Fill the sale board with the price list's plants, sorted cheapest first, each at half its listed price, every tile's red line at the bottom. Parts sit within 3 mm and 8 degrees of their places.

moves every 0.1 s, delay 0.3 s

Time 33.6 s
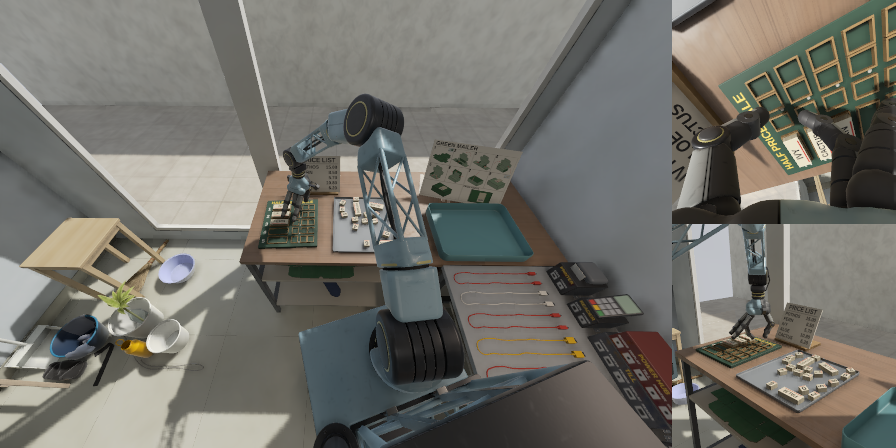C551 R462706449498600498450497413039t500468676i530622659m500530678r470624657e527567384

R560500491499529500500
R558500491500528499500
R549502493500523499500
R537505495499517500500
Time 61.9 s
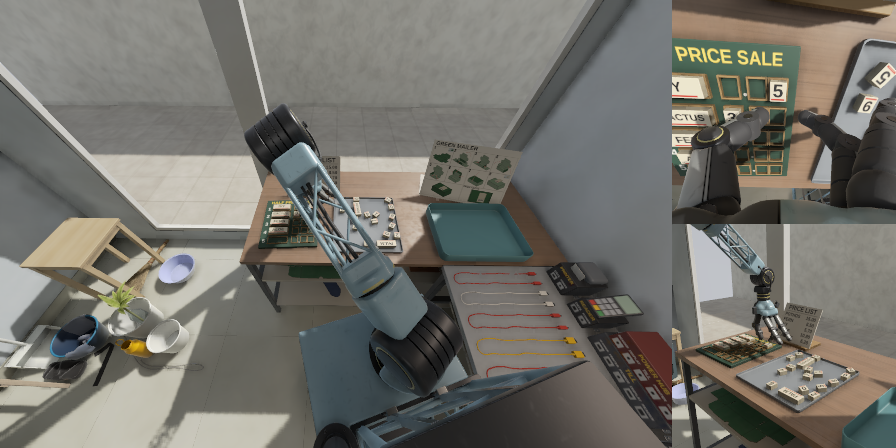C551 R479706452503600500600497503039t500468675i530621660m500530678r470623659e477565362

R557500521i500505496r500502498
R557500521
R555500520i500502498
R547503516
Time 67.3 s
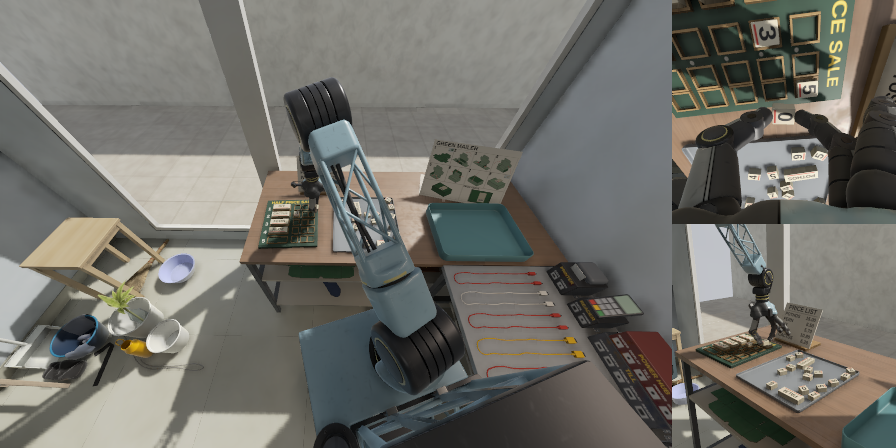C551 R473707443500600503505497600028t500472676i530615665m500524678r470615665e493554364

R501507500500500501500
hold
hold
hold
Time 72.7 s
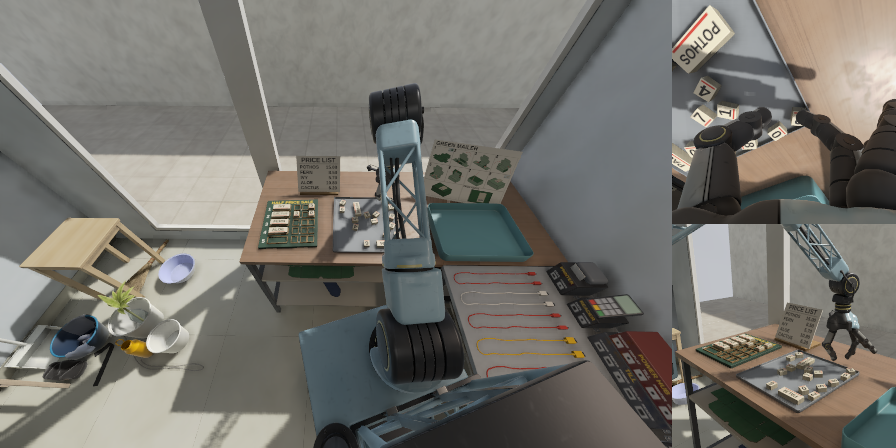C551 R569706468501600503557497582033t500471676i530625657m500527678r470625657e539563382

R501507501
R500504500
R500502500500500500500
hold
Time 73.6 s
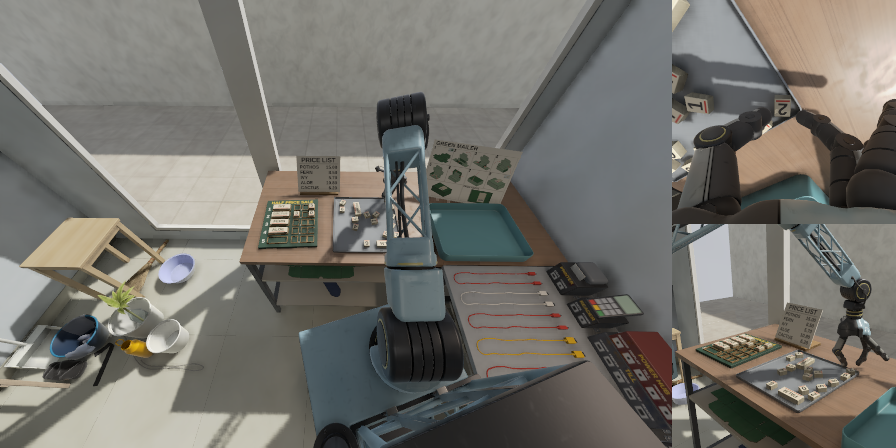C551 R575711469502600503559496580033t500471676i530625657m500527678r470625657e542567385

R498507497m500498500r500499501
R496502494i500496503m500497499r500497503
R495499492t500502500i500500499m500498500r500499500
R495499492i500499501m500497500r500499500
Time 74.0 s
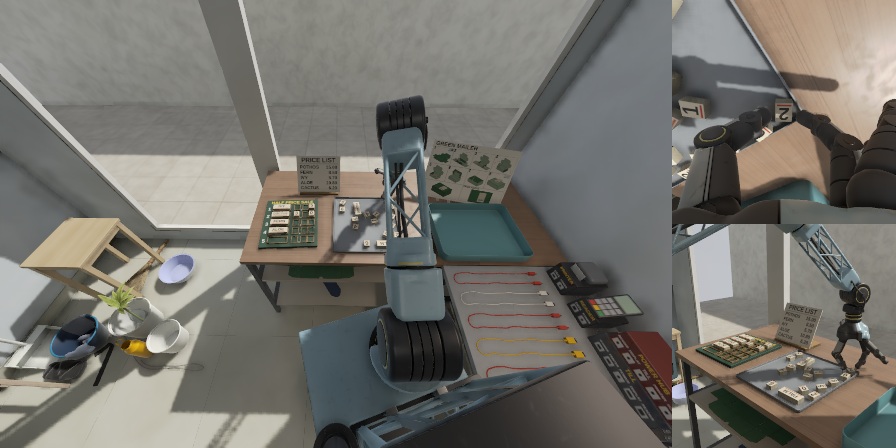C551 R574715469502600503559497580032t500471675i530625657m500527678r470625657e542569386

R497502496t500500501i500503498m500500501r500502498
R498503499t500501500i500501500m500499500r500504497
R500504500i500501499m500501500r500503497
R500504500t500501500r500504497
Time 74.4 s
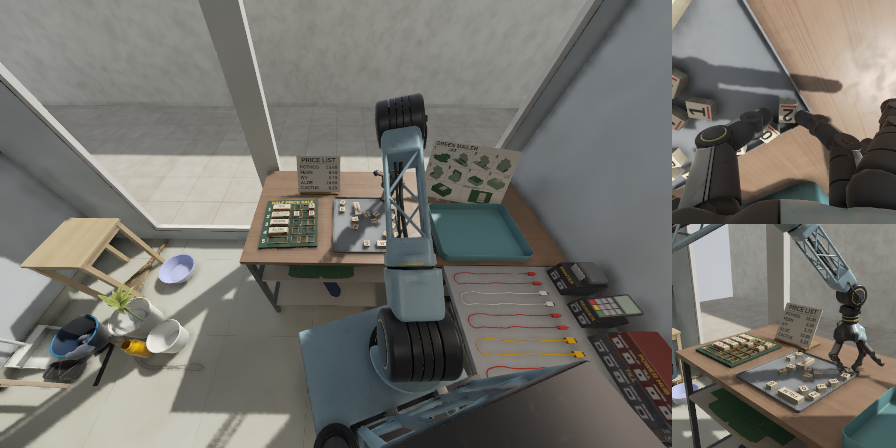C551 R572715466502600503559496580028t500473675i530624658m500524678r470620661e541567385

hold
R500501500
Rt500501500m500499500
Rt500505500m500496500
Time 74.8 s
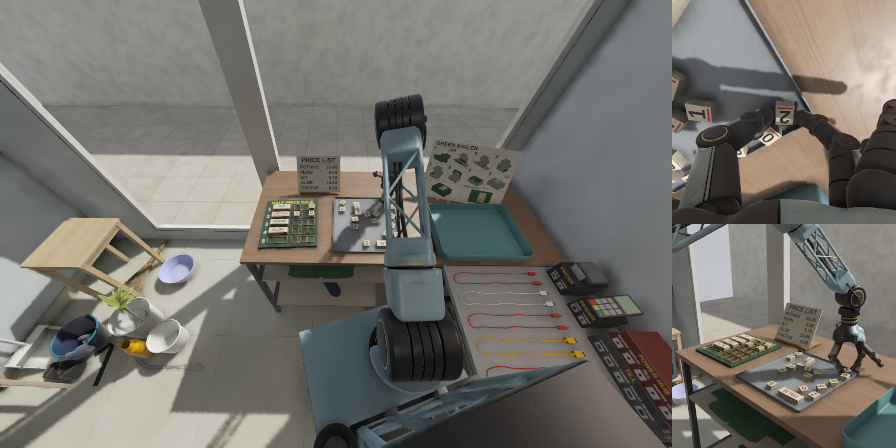C551 R572717466502600503559497580028t500473676i530625657m500525678r470623658e541568385

hold
Rt500501500m500499500
Rt500501499i500496503m500497499r500497503
Ri500494505r500494505
Rt500503499i500493506m500496499r500493506
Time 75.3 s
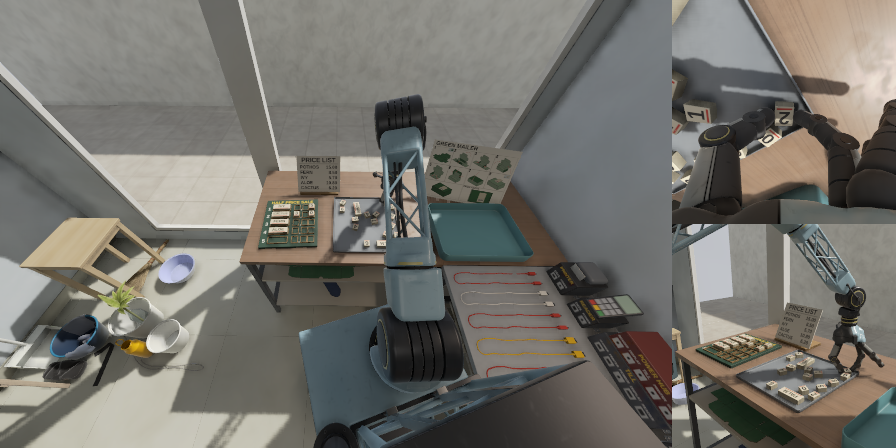C551 R572717466502600503559496580024t500476676i530625656m500523678r470624657e541568385

hold
Ri500496504r500496503
R500499500t500502500i500497502r500497502
R500494500i500498501
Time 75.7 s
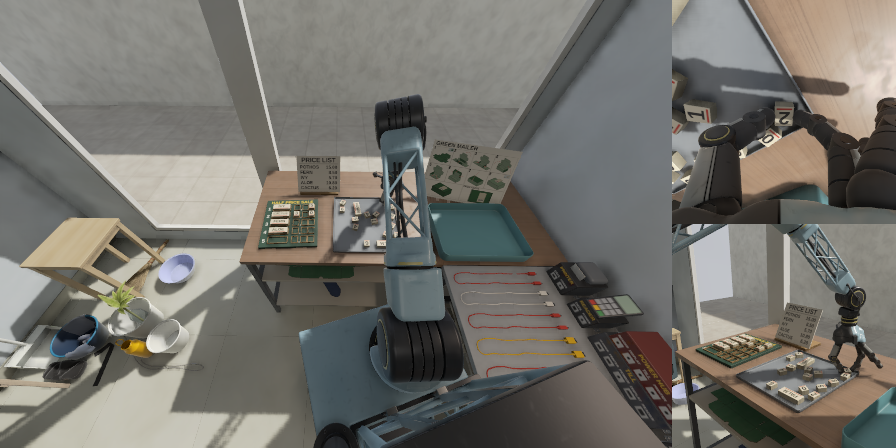C551 R572717466502600503559497580023t500476675i530618662m500522678r470618662e541568385

R500488499
R498481499500499500500i500499500r500499501
R494477498500497500500
R483479495500491500500
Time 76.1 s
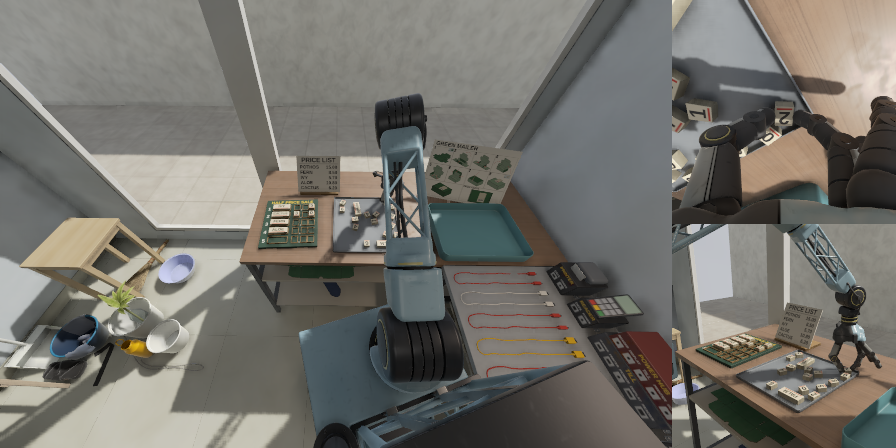C551 R572715466502600503559496580023t500476676i530615665m500522678r470615665e541567385

R470485491500484500500
R456493488499477500500
R446498486499472500500
R441500485499469500500
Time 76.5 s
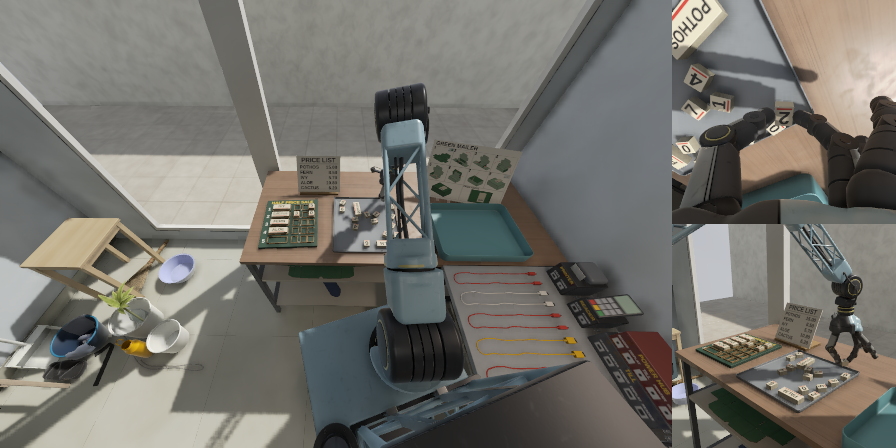C551 R565706463502600503548496588023t500476676i530614665m500522678r470614665e538558380

R441499485500469500500
R441500486500469500500
R441500489500469500500
R440500490499469501500
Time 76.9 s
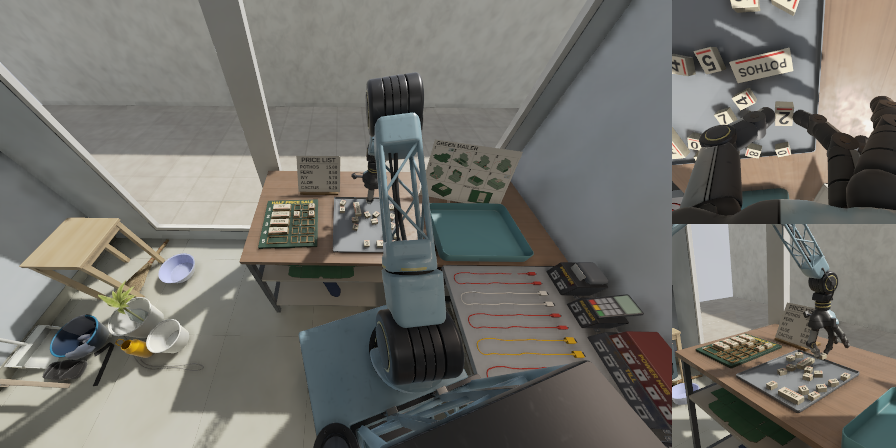C551 R540705457500600503504497600023t500476676i530614665m500522678r470614665e531553375

R440500492499469501500
R440500494500469500500
R441500496500469500500
R440500498500469501500
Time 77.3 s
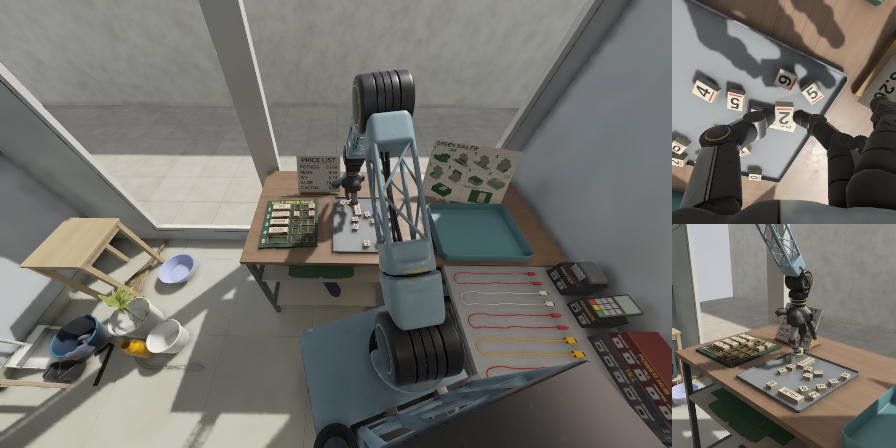C551 R513705453499600503457497590023t500476676i530614665m500522678r470614665e524551373

R441500500500469501500
R440500501500469500500
R440500502500469500500
R441500504500469501500
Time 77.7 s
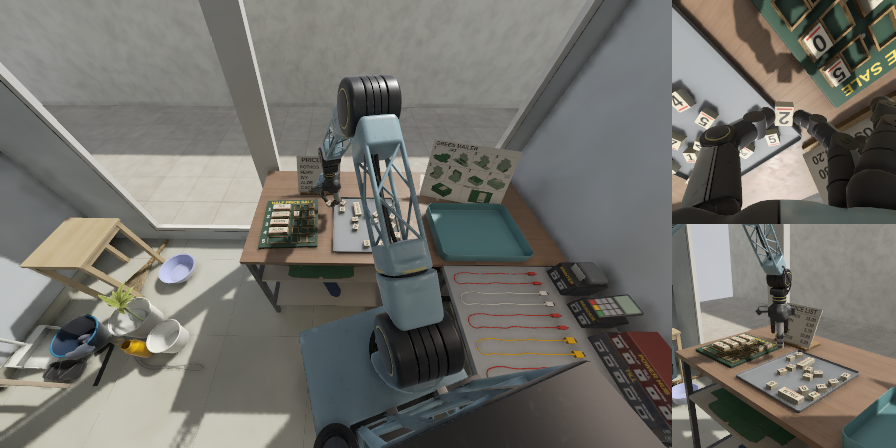C551 R490706452497600502424497565023t500476676i530614665m500522678r470614665e519553374

R443500505500470501500
R452504504500475501500
R462508503500481500500
R479510502501489500500
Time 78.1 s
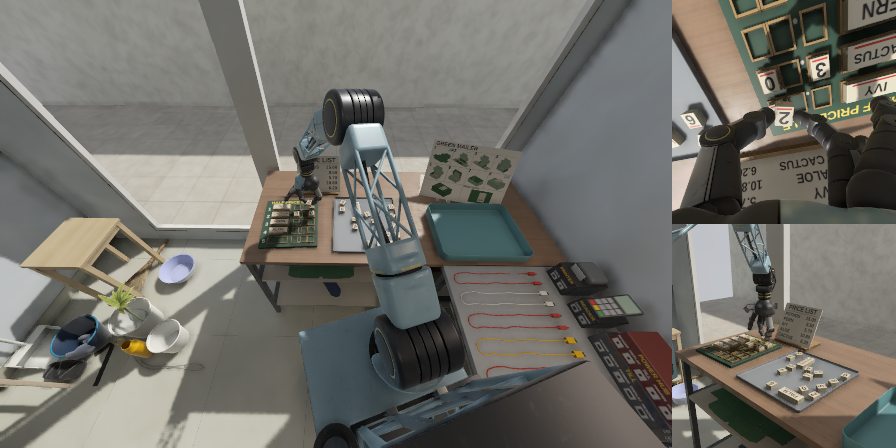C551 R461705453497600500401497516023t500476676i530614665m500522678r470614665e509562377

R491510501501496501500
R498508500500499501500
R500506500
hold
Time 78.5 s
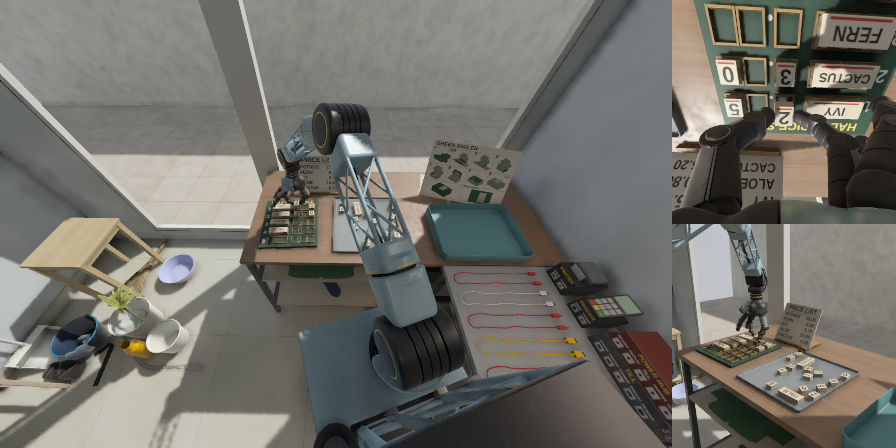C551 R450710454497600500400497497023t500476676i530614665m500522678r470614665e505569380

hold
hold
hold
hold
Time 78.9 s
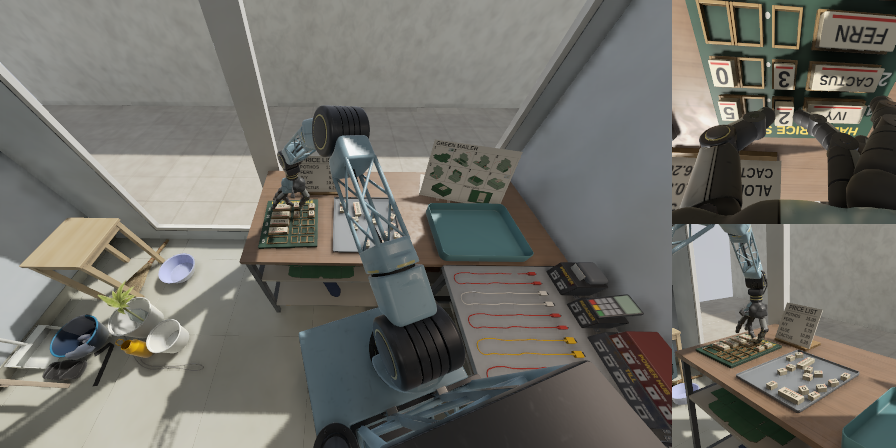C551 R450711454496600499400496497023t500476676i530614665m500522678r470614665e505570380

R501502500
R501503501
R501504501
R501504500
R500504500
R500503500m500498499
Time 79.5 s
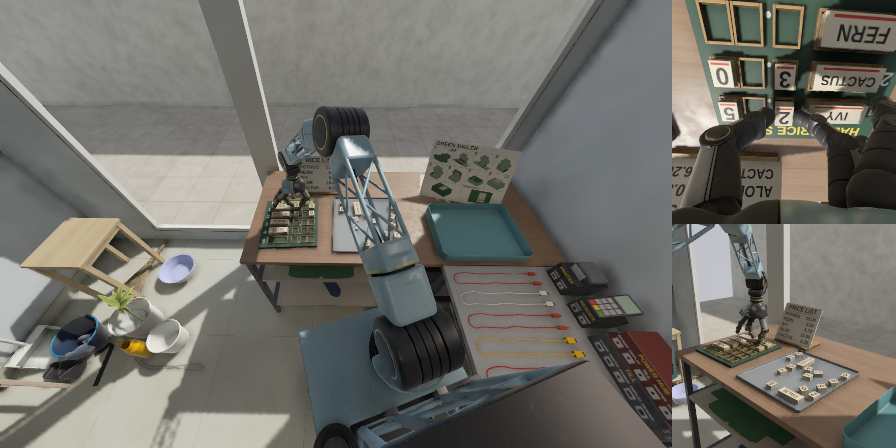C551 R450712454496600499400496497023t500476676i530614665m500522678r470614665e505571380

Rt500501500m500499500
Rt500499500m500501500
hold
Rt500498500m500501500
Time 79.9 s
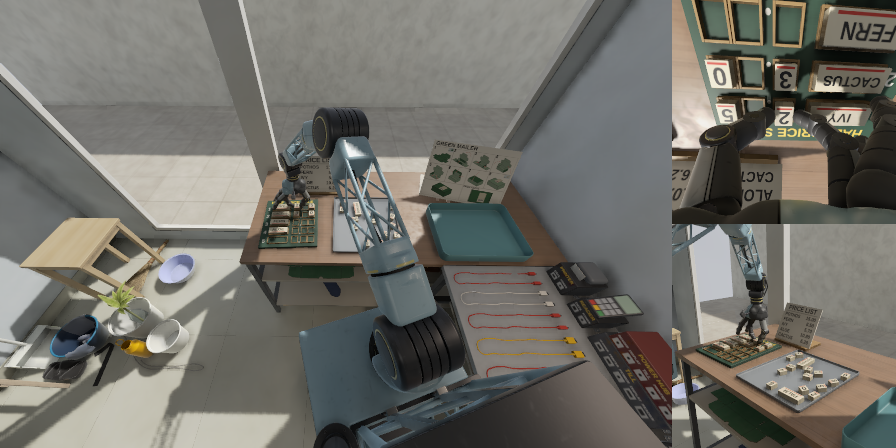C551 R450714454496600499400496497023t500476676i530614665m500522678r470614665e505572381

Rm500501500
Rt500497500m500501500
hold
hold
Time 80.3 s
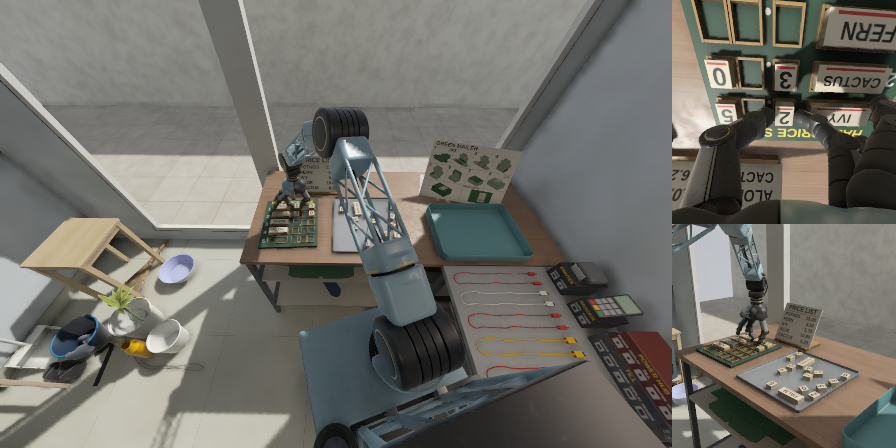C551 R450714454496600499400496497025t500475676i530614665m500524678r470614665e505572381

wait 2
R500496500
R500492500t500498500m500501500
R502487500t500495500i500504497m500505500r500504497
R506485499500499500500i500507495r500507494
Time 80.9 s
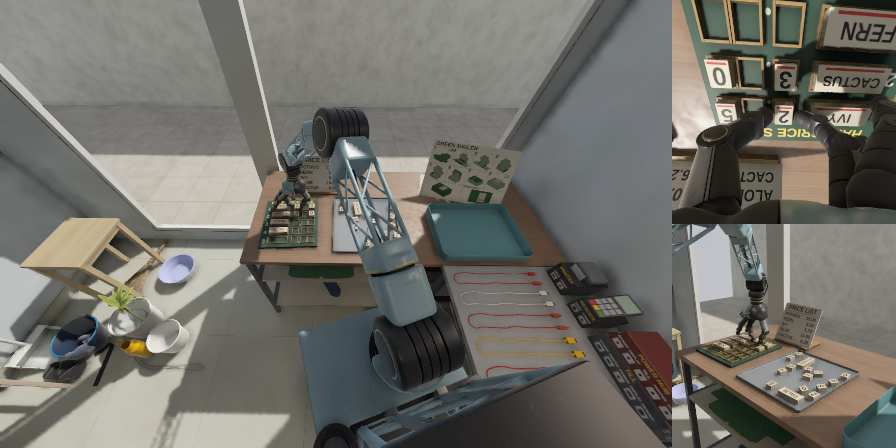C551 R450713454497600499400496497028t500473676i530614665m500525678r470614665e505572381

R519486498500496500500i500507495m500504500r500508494
R534490496500493500500i500506496r500506495
R550495495500490500500i500504497r500504497
R560498494500488500500r500502498
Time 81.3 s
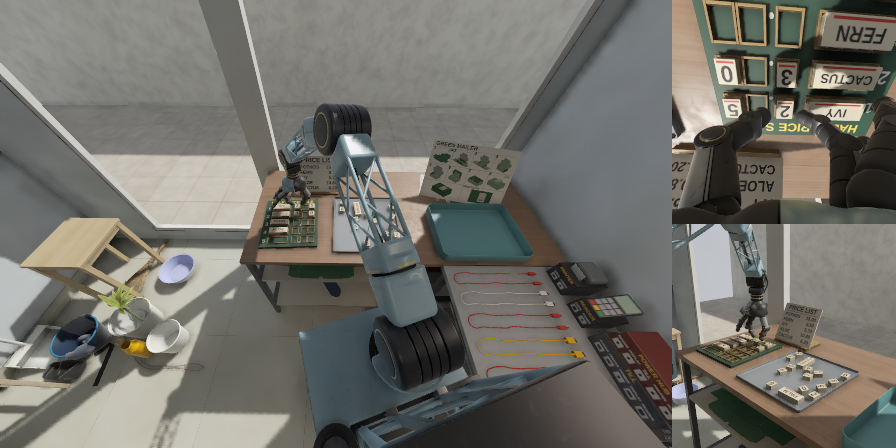C551 R452708454496600500400496495037t500469676i530619661m500529678r470619662e508567379

R565500493500487500500i500501499e541483498
R566500493499487500500
R565499493499487500500i500503497
R565500493499487500500
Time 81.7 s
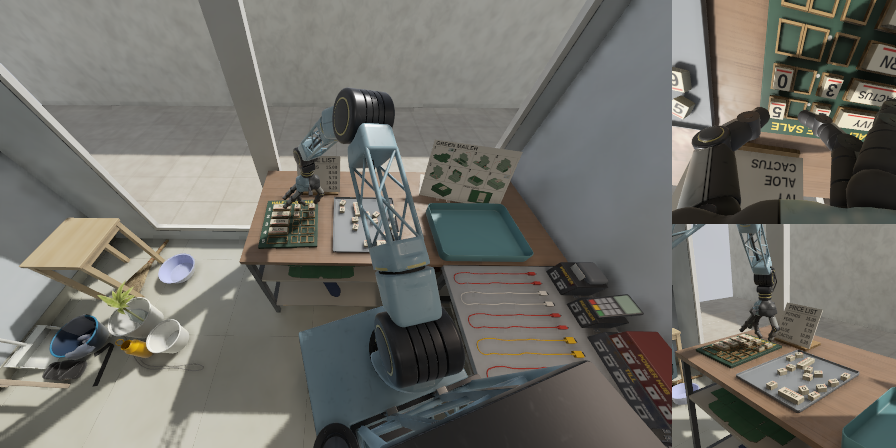C551 R475706452496600500402496479039t500468676i530622659m500530678r470624658e524558378

R566500493500487499500
R565500492500487499500i500504497
R566500492499487500500
R566500493499487500500i500502498
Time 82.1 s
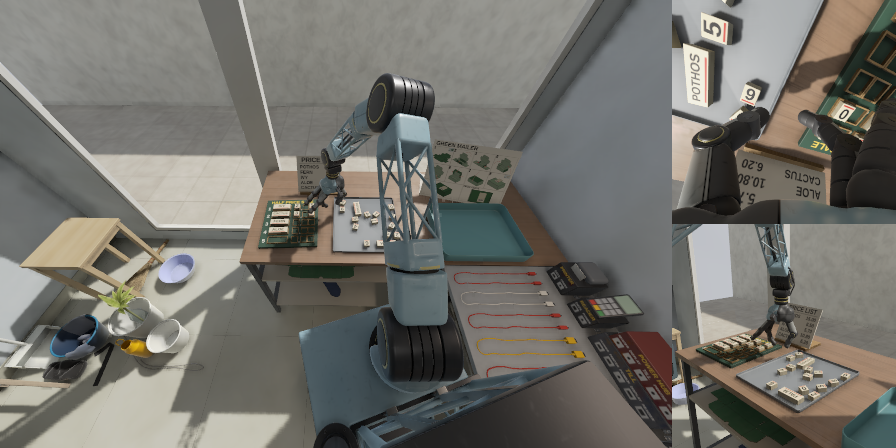C551 R504706448496600499409496460039t500468676i530622659m500530678r470624657e544553376

R565500494500487500500
R562500493500488500500
R553503494500490500500
R541506496500492499500
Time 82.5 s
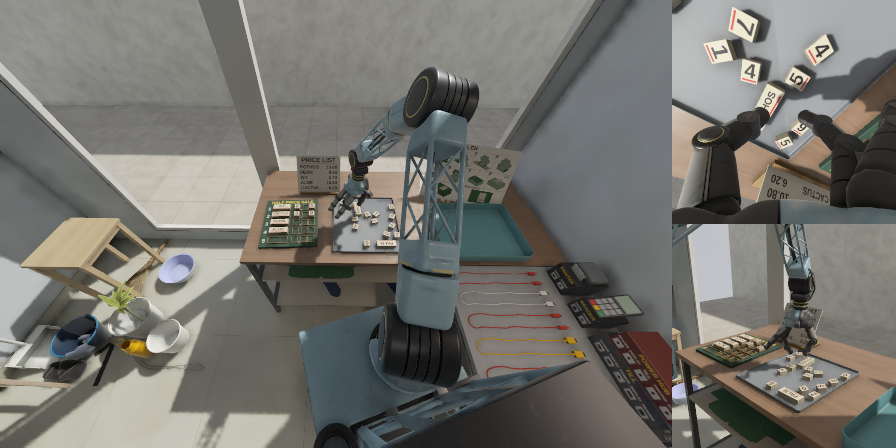C551 R529706445497600498417496444039t500468676i530625657m500530678r470624657e559552374

R522508497500495499500
R509508499
R503507500
R501505500
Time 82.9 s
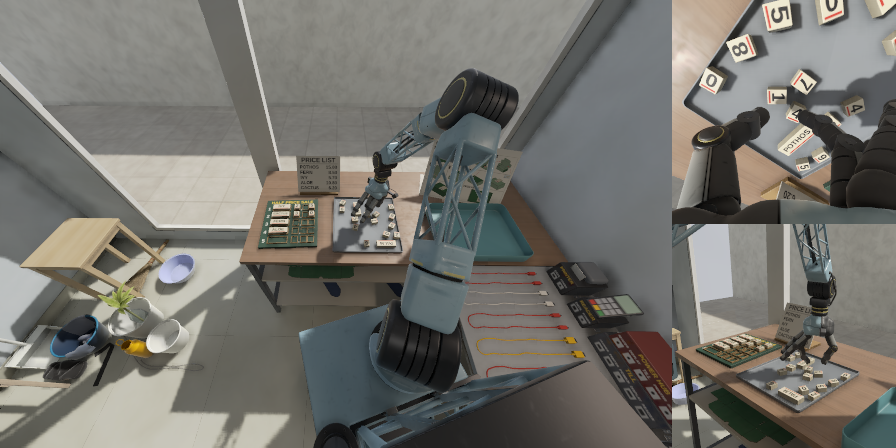C551 R553708443497600498428496430039t500468676i530625657m500530678r470624657e576553370

hold
hold
hold
R500504500
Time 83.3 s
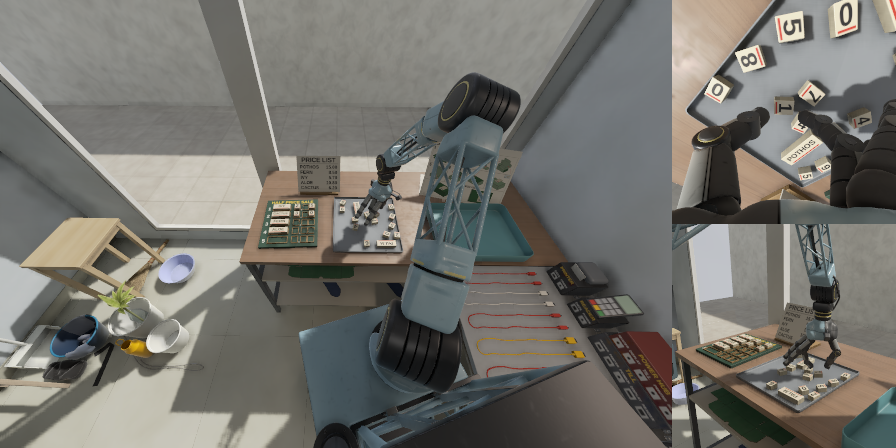C551 R555710443497600498429497430039t500468676i530625657m500530678r470624657e577554371

R500508500
R500512500
R500512500t500502500m500498500
R500510500i500498502m500496499r500499501
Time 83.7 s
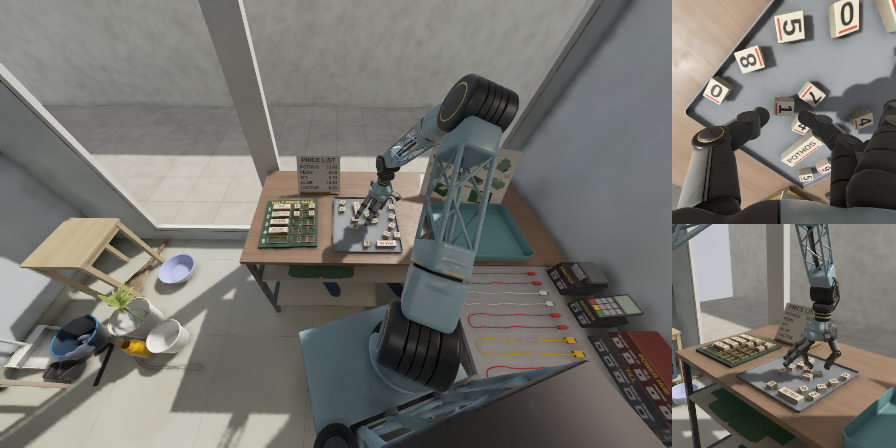C551 R555712443497600498429497430039t500468676i530625657m500530678r470624657e577555372

R499507500t500503499i500495504m500496499r500495504
Rt500501500i500499500m500498500r500501500
Ri500502498m500501500
Rt500501500m500499500
